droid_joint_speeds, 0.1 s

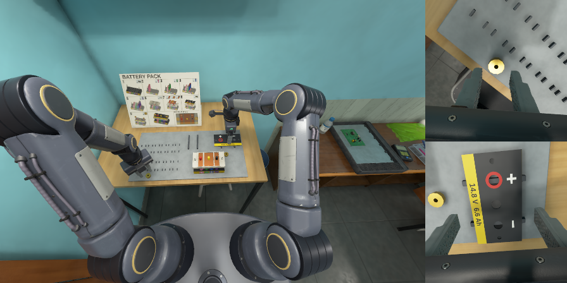R joints -8 58 4 73 -28 56 -63, 576 -100 75, 0 0 -100, 100 1 0, 94. L joints -7 31 -28 120 -11 26 31, 373 300 62, 0 0 -100, 62 -78 0, 34. Torso joints 538. Base. Camera 47 -1 742, 58 -2 -81, -3 -100 0

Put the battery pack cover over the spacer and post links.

[0.04, 0.12, -0.03, 0.01, -0.03, -0.14, 0.01, 0.14, 0.09, 0.17, 0.05, 0.00, 0.03, -0.18, -0.02, 0.69, 0.000, 0.000, 0.000, 0.00]
